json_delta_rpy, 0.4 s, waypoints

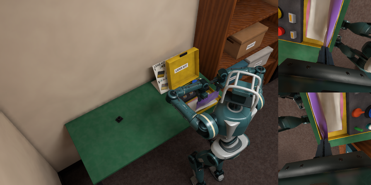R 357 -217 173, 0 0 -100, 100 3 0, 3. L 354 -16 172, 0 2 -100, -100 -3 0, 2. Base. Camera -501 937 1764, 58 -27 -77, -49 -87 -7

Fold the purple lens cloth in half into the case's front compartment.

{"right": {"position": {"x": -6.9, "y": 0.3, "z": -21.1}, "rotation": {"roll": 0.1, "pitch": 0.0, "yaw": -0.1}, "grip": 0.04}, "left": {"position": {"x": -9.0, "y": 0.0, "z": -22.8}, "rotation": {"roll": 0.1, "pitch": 0.1, "yaw": 0.0}, "grip": 0.00}, "base": {"forward": 0.0, "left": 0.1, "turn_left": 0.0}}
